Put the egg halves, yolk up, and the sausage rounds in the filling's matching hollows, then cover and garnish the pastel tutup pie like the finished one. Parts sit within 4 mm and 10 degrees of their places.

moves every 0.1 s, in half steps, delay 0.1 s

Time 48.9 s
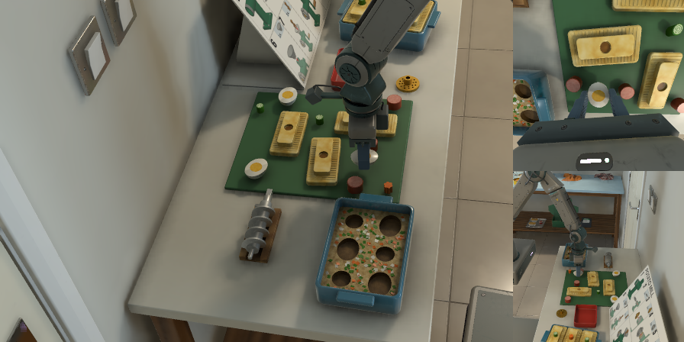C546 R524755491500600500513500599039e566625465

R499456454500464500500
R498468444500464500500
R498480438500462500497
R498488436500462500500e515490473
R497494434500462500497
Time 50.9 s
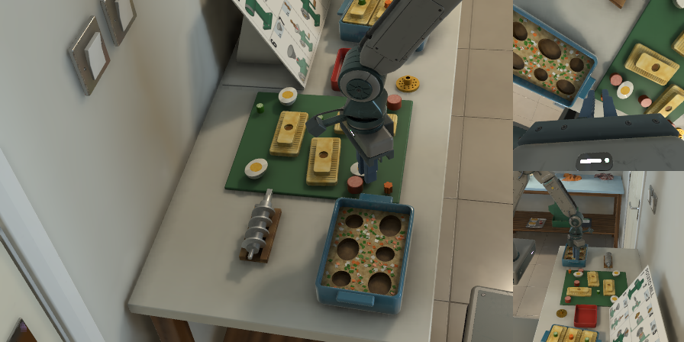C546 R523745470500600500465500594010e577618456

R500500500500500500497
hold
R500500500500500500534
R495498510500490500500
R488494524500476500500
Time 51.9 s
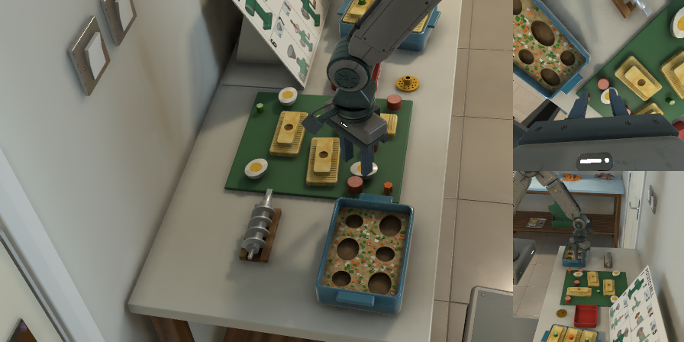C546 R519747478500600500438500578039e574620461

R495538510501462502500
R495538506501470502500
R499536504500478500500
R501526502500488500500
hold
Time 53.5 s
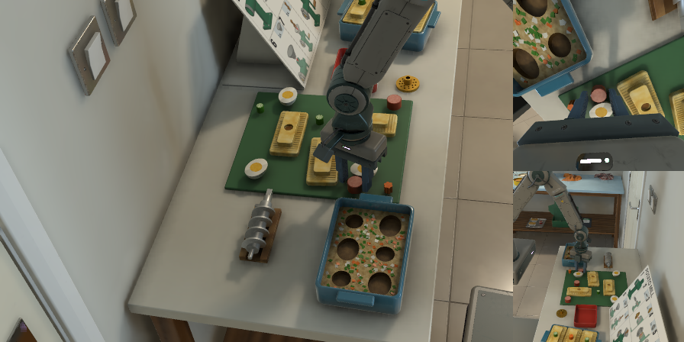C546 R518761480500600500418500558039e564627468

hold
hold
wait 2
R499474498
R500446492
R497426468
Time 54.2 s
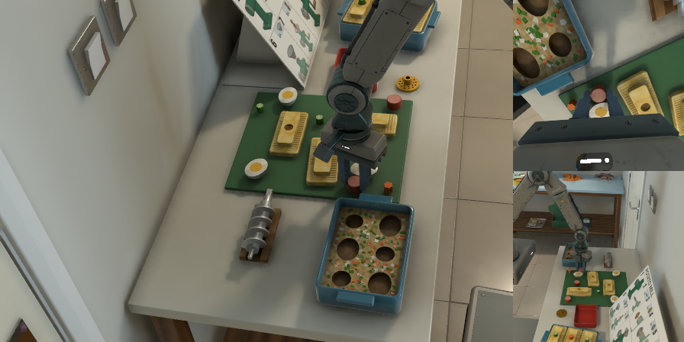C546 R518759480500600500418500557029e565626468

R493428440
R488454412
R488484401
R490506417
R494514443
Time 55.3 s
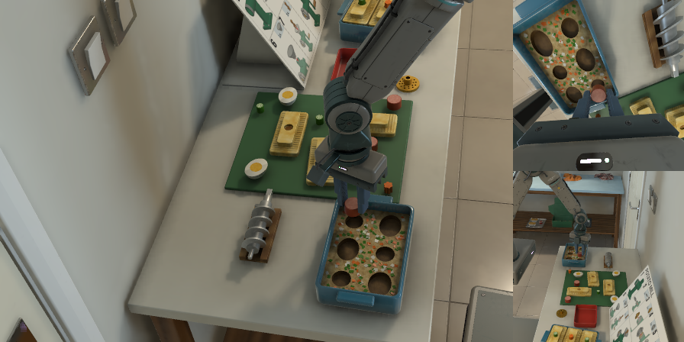C546 R515748455500600500418500557029e571621455

R500518500
R501536498500502500500
R501540498
R500532500
R500524500
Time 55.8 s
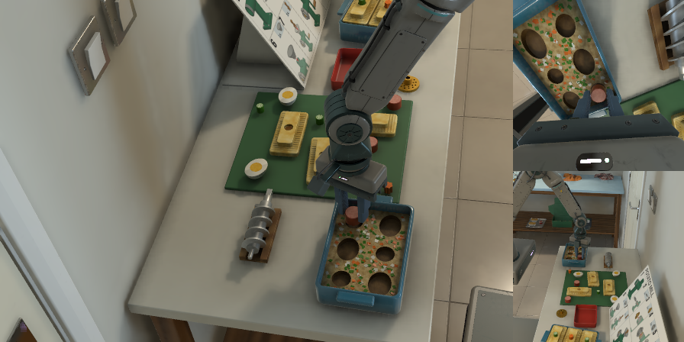C546 R515754455500600500419500558029e567623455

R500518500
R500510500
hold
hold
R500500500500500500504
hold
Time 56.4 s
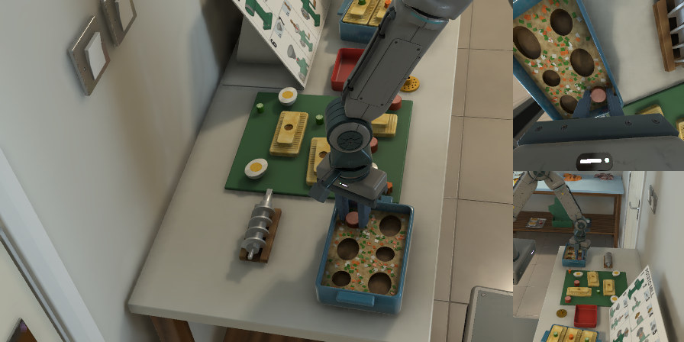C546 R515758455500600500419500558029e564625455

hold
hold
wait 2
R502464499
R503432503500502500500e550466492
R509434516500514500500
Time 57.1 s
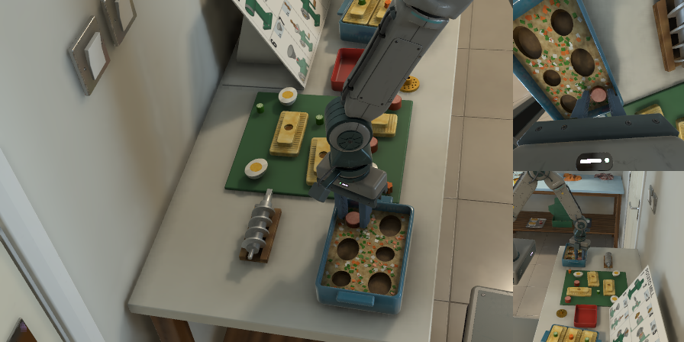C546 R515755455500600500419500558033e566624455

R509462531500528500516
R509484543500536500500
R512490547500538500500
R514494548499538498500
R512498549499538498500
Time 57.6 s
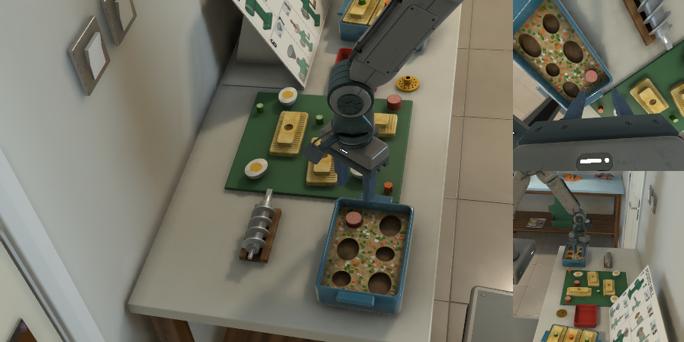C546 R517745463500600500434500575049e574619455

R511500551500538500500
R513502550500536500500
R513504550500536500500
R510508549502536499500
R510514547502538499500
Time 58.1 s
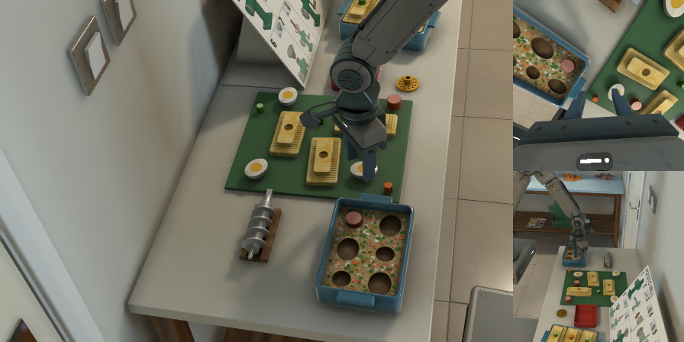C546 R521745476500600500463501593049e575619459

R511522543500538500500
R509530537500538500500
R507538529500536500500
R503540518500528500500
R503538510500518500500
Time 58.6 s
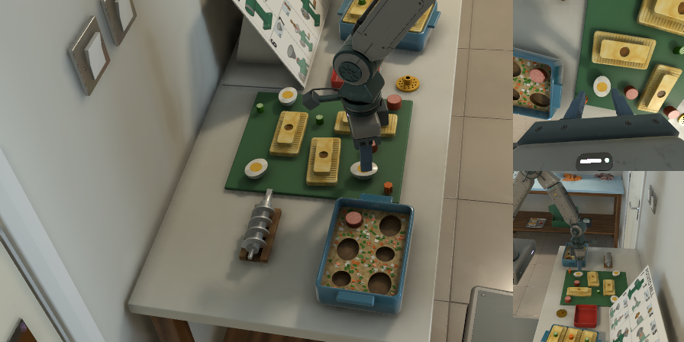C546 R523752487500600500496500600049e570622462

R501522504500508500500
hold
R500500500
hold
R500502500
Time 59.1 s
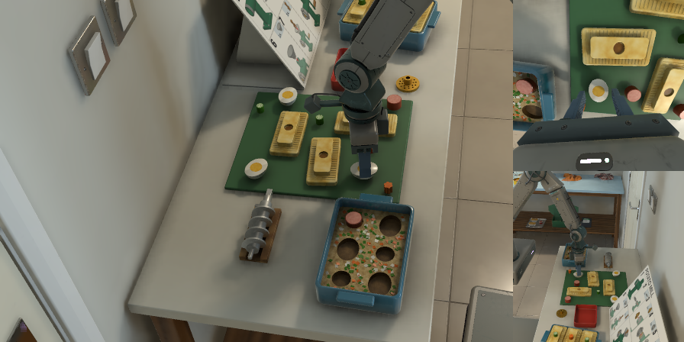C546 R523757488500600500505500600049e566625464

R500510500500502500500
R500518500501502502497
R500520500
R501514502500500500497
R500508500
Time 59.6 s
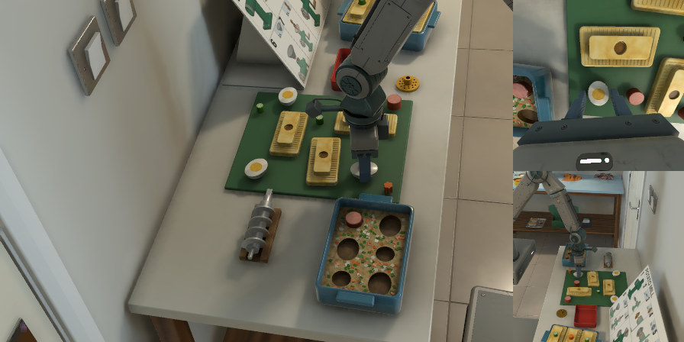C546 R523760488500600500506500600043e564626465

R500504500500500500497
R500500500
R500500500500500500497
hold
hold
R499476498
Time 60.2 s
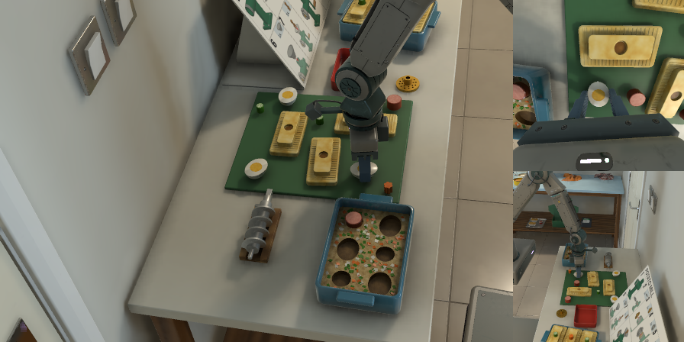C546 R523761488500600500506500600039e563627465

R500452492500496500500
R501442477500484500500
R501448462500470500500
R497460449502462499500
R499472442502462499500
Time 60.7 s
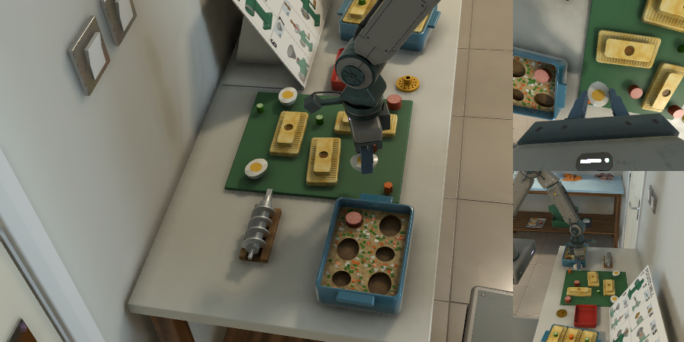C546 R523749482500600500491500600039e571621461

R500484435500462500500
R499492432498460501500
R499496432500460500500
R499500432499462498500
R499500432499462498500
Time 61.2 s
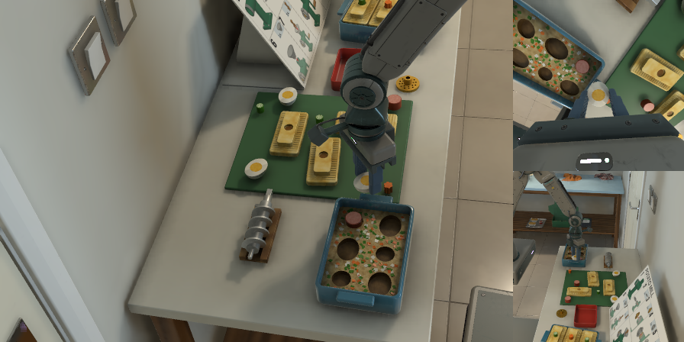C546 R523746465500600501457499590039e576618455

R497500432500462500500
R498500430500462500500
R499500432498462501500e501500475
R499500432498462501500
R499500432500460500500
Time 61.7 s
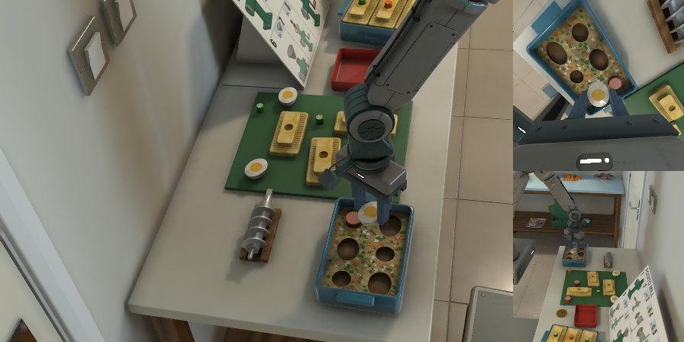C546 R522746447500600500429500570039e577618450

R499500432500460500500
R499500432500462500500
R499502432500462500500
R497506434500462500500
R498512444498470501500
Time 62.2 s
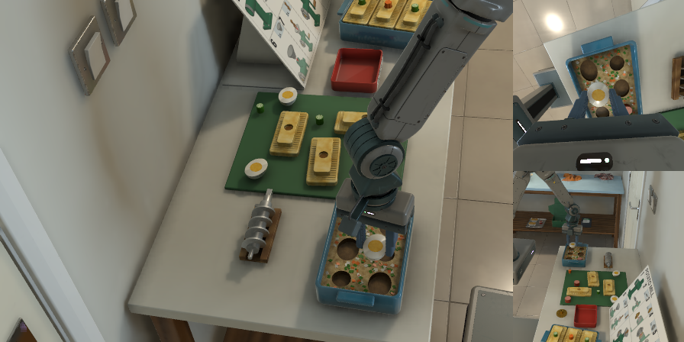C546 R522747429500600501409500541039e576619444

R500514456498478501500
R499510475
R499504490500496500500
hold
hold
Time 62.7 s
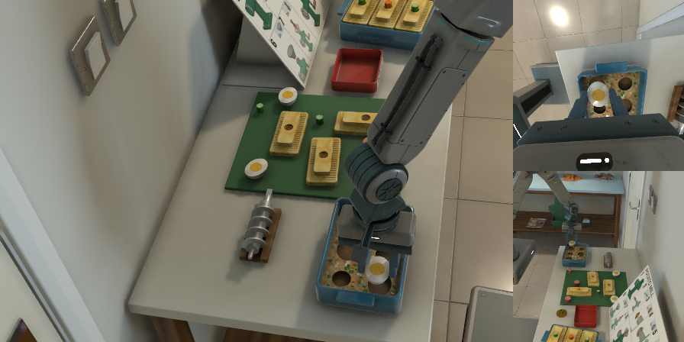C546 R522749421500600500404500528039e573621441

hold
R502514499
R504528499
R504534499
R502530499
R500524500
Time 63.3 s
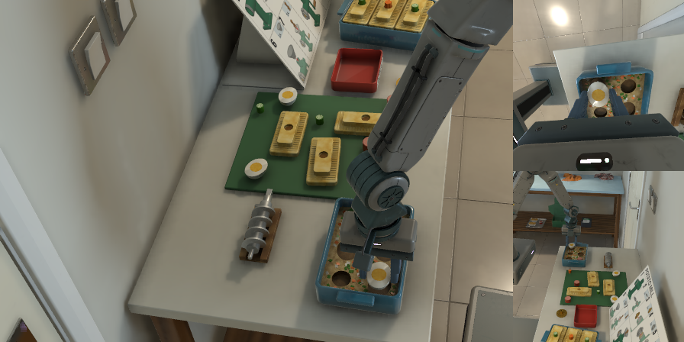C546 R522754421500600500404500528039e570623440

R500518500
hold
hold
hold
R501500502500500500504
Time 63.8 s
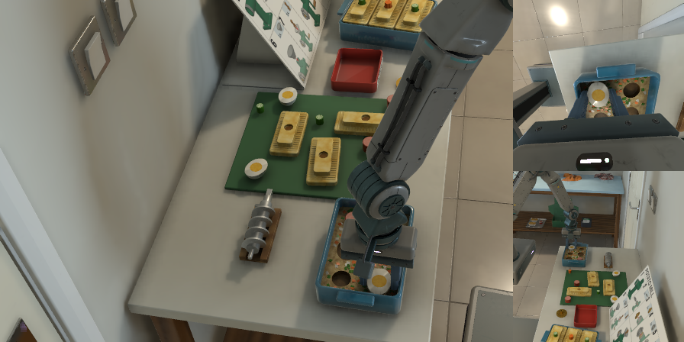C546 R522758420500600500404500528039e567625439

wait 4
R500500500
hold
hold
R498464501
R493432506500502500500
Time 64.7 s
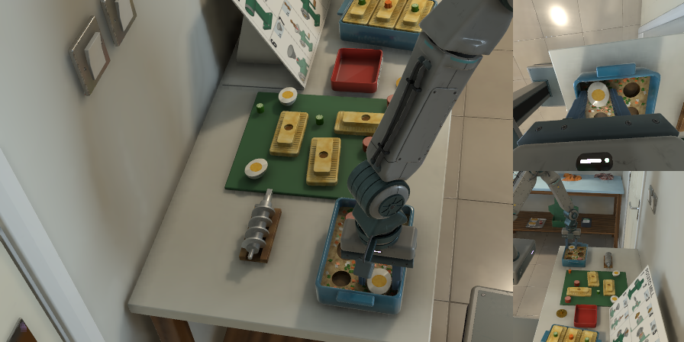C546 R522757421500600500404500528043e567624439

R478432532500506500500
R459458560500510500506
R445482581500514500500
R439492591500514500500
R438498593500514500500
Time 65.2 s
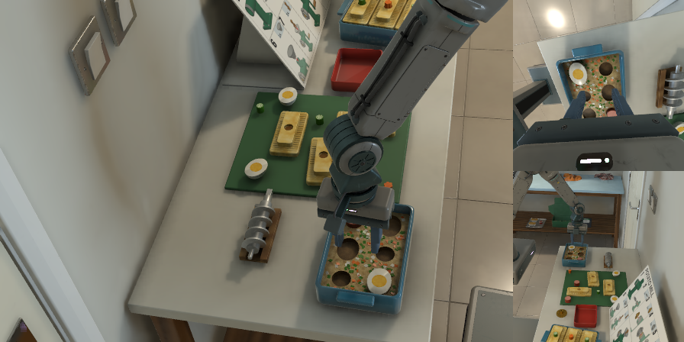C546 R513745434500600500406500535049e572620446

R436500594500514500500
R438500593500514500500
R438498593500514500500
R438500593500514500500
R438500593500514500500e463532530
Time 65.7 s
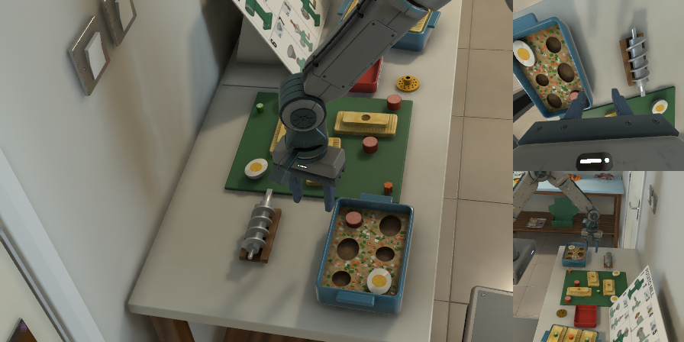C546 R497745458500600500412500547049e563626456

R438500593501516502500e463536530
R438500593501516502500
R439502595502514499500
R438508593500514500500
R441528584501514502500
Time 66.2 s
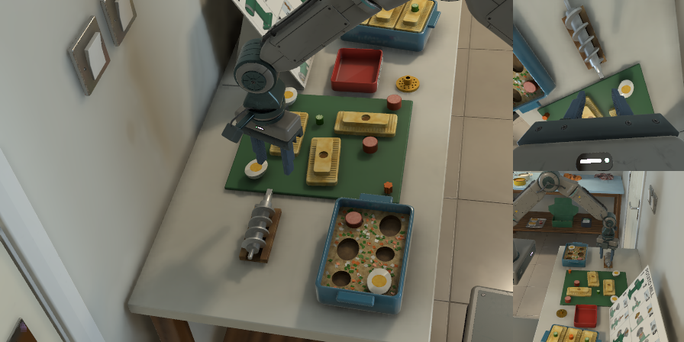C546 R480745483501600500419500558049e553636466

R449546575501514502500
R467552550500510500500
R484548524500506500500
R495528506
R500510500
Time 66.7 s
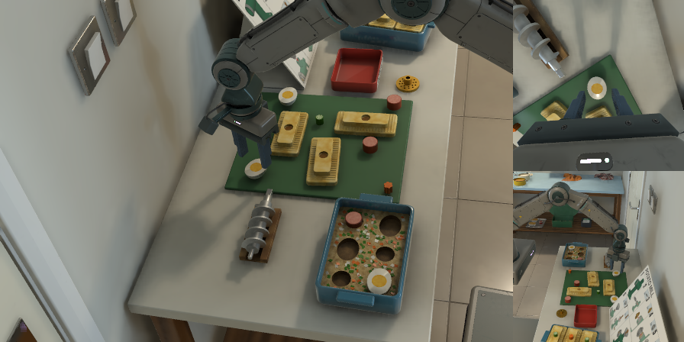C546 R471756497501600500424501565049e543651475

hold
hold
hold
hold
R501510496500502500500
R500520494500502500497
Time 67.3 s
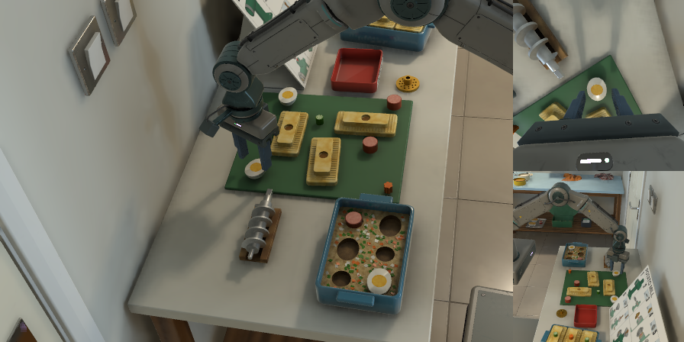C546 R471757496500600500424500565049e543651475

R500524494500502500500
R499518498500500500497
R500510500
R501504502500500500497
hold
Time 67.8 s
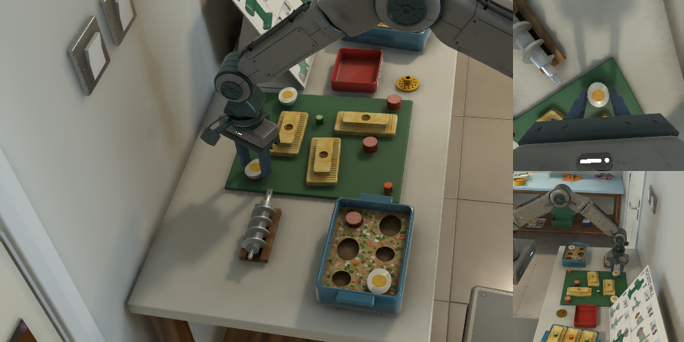C546 R471761495500600500425500566040e542653474

R500500500500500500497
hold
hold
R501476498
R506452492
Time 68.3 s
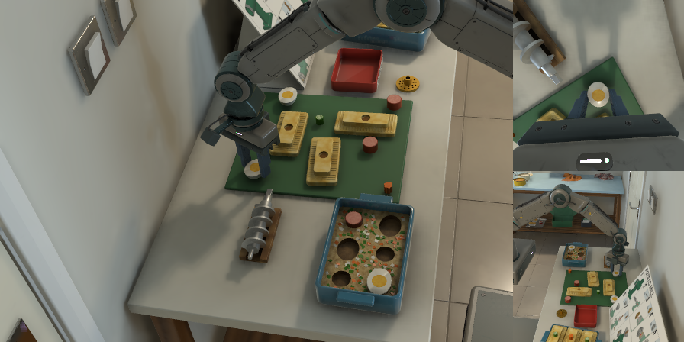C546 R471761495500600500425500566039e542653474

R521434473501492502500
R538434451500484500500
R550450431500482500500
R557472418500482500500
R562490413500480500500
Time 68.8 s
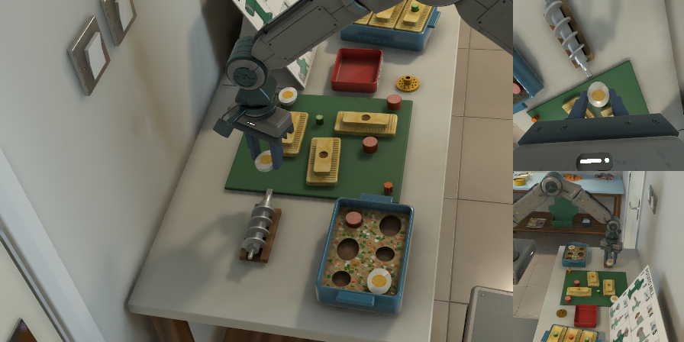C546 R479747484499600500419499558039e550640469

R564496414499480498500
R564500414499480498500
R562500413500480500500
R562500413500480500500
R564500414500482500500e534470459
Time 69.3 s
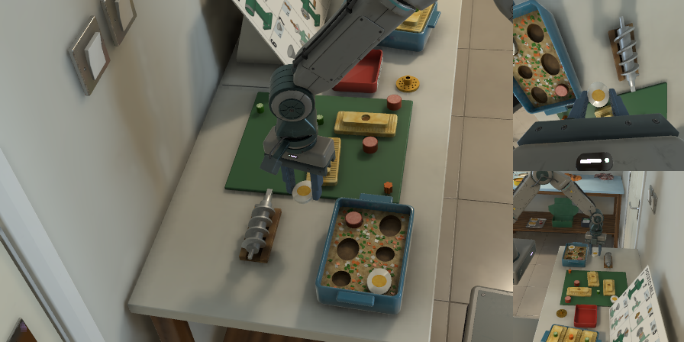C546 R496746461499600500409499542039e561628460

R562504415499482498500e532476459
R560506420499482498500
R546512438499486498500
R530514460500492500500
R513512481500496500500
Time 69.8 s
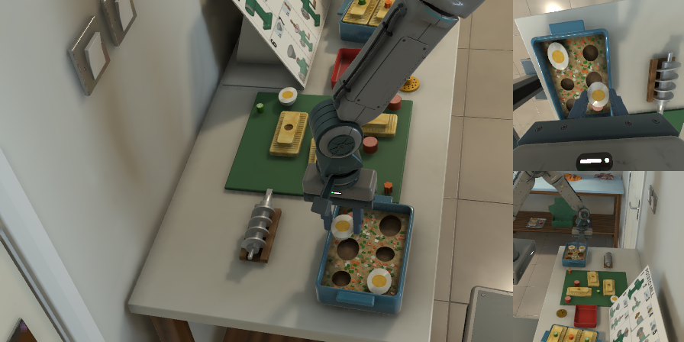C546 R510748442500600500404500529039e568623451

R504504493
hold
hold
R500514500
R499530498
R499536498
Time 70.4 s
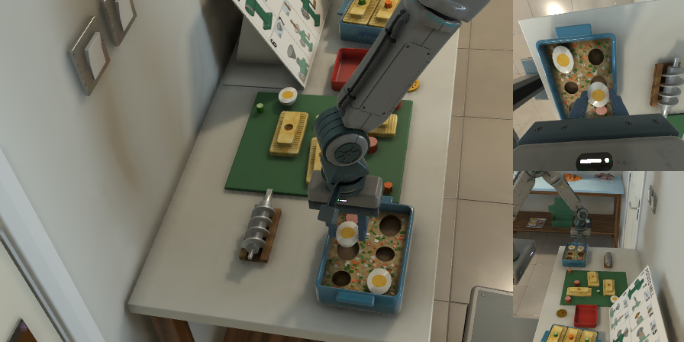C546 R512750440500600500404500528039e568623449

R498530501
R501522502
R501516502
R500510500
hold
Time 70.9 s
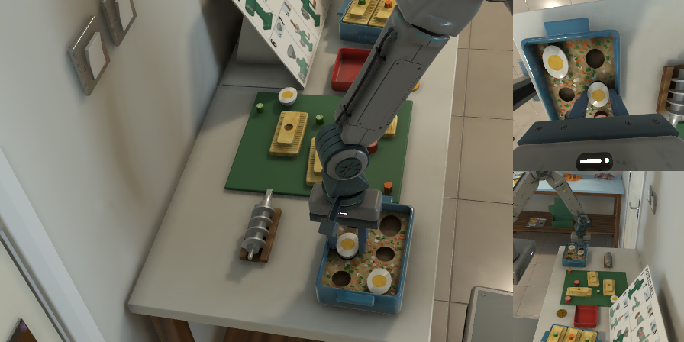C546 R511757440500600500404500528039e563627449

hold
hold
R500498500500500500504
hold
hold
hold
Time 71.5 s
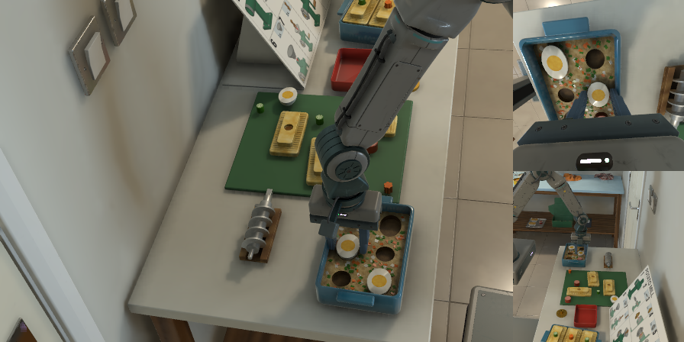C546 R511757440500600500404500528043e563627449

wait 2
R502466499
R502434506
R498434534
R488460566500500500506
R479482592
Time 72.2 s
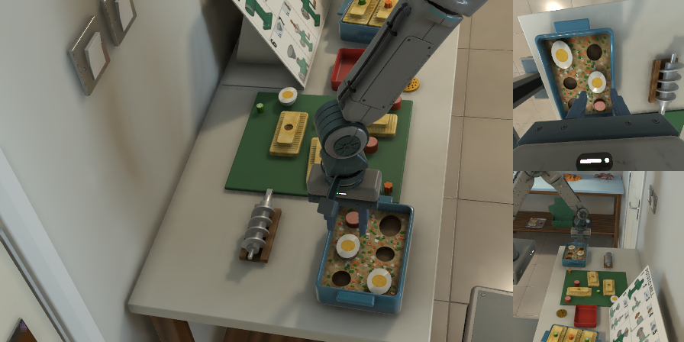C546 R511747444500600501404500528043e569622451

R478492602
R479496606
R477498607
R477500607
R479502606
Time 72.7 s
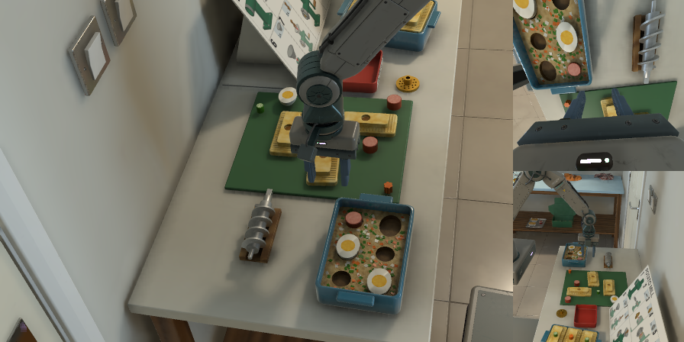C546 R505745471500600500404500528049e568623463

R479500604
R479500604e484520544
R479498606e482524545
R477500607500498500500e483528547
R477500607
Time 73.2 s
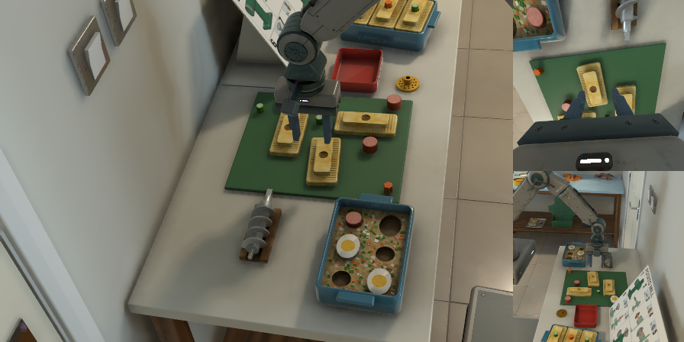C546 R499745499500600500404500528049e564629476

R479500604
R479498604
R477500607
R477504607
R479512604
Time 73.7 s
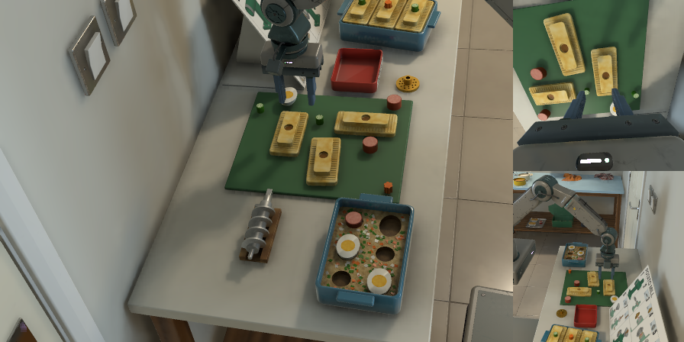C546 R493745527500600500404500527049e560638489

R480530596
R483548582
R488554551
R494546523
R499526504
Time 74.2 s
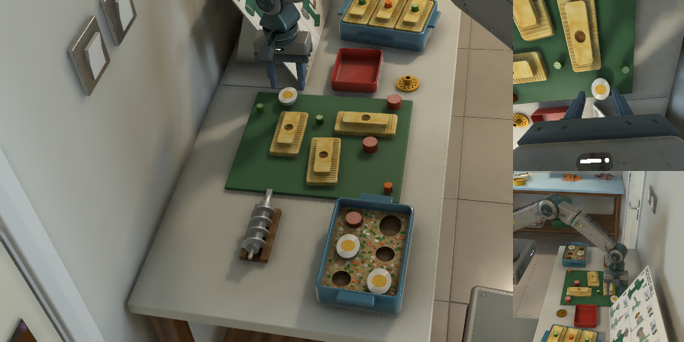C546 R489755547500600500404500527049e555654503

hold
hold
R500498500
R500500500
R499510502
R497518503500502500497
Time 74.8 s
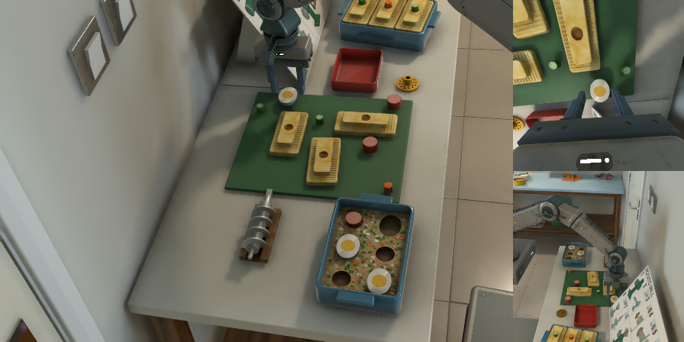C546 R489757547500600500404500527049e554656504

R497522503
R498516501500500500497
R500510500
R500502500500500500497
R500500500
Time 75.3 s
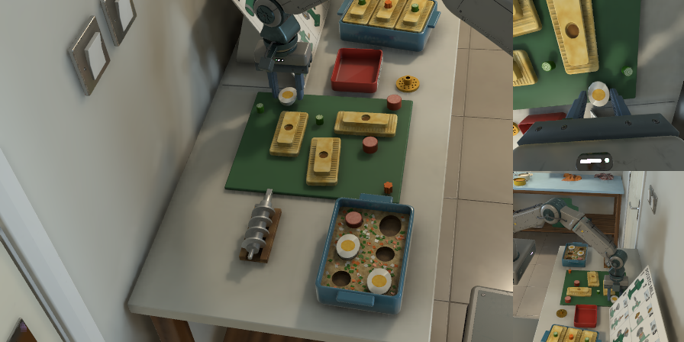C546 R489761548500600500404500527043e553659504

R500498500500500500497
hold
hold
R501476498
R503450491
R513432467
